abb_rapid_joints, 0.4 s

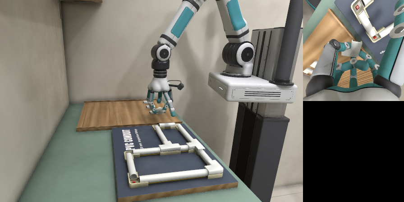R joints -20 19 128 0 33 10, 440 137 84, 0 -1 -100, 98 18 -1, 30, tips 0 -23 147, 111 -36 130, 13 19 147, -14 19 147, 20 6 93. Torso joints 728. Base. Camera 468 1034 387, 1 -96 -28, -100 -1 3
MoveAbsJ [-19.9,19.2,128.2,-0.3,32.9,9.6], vmax, fine, tool0;
g_MoveTo 30.0;
Set_thumb [0.0,-22.6,146.8];
Set_index [110.6,-36.2,129.8];
Set_middle [13.2,18.9,146.8];
Set_ring [-14.1,18.7,146.7];
Set_little [19.7,6.4,93.1];
Set_torso [727.8];
Set_base [0.0,0.0,0.0];

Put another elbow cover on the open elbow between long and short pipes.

MoveAbsJ [-27.0,22.9,122.8,0.3,34.0,50.7], vmax, fine, tool0;
g_MoveTo 15.0;
Set_thumb [0.0,-15.9,144.0];
Set_index [111.6,-36.5,128.9];
Set_middle [7.5,13.4,143.7];
Set_ring [-7.7,11.4,142.3];
Set_little [19.6,6.4,93.2];
Set_base [0.0,0.1,0.0];
